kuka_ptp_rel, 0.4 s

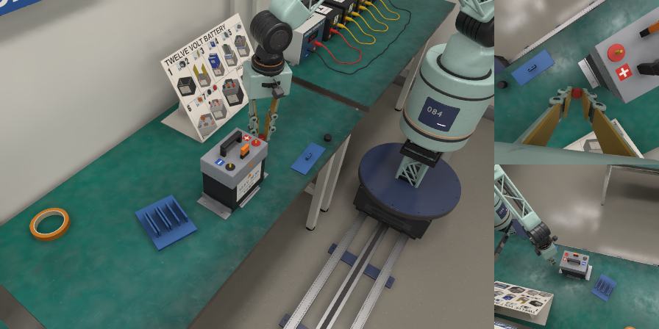R joints 29 45 91 0 43 -79, 781 -410 108, 1 -1 -100, 77 -63 1, 26. Torso joints 56. Base. Camera 1580 75 932, -58 -38 -72, -58 81 3

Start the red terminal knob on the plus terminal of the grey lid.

PTP_REL {A1 -1.16, A2 -2.53, A3 -4.02, A4 -0.11, A5 6.47, A6 -34.20}
GRIP(22.1)
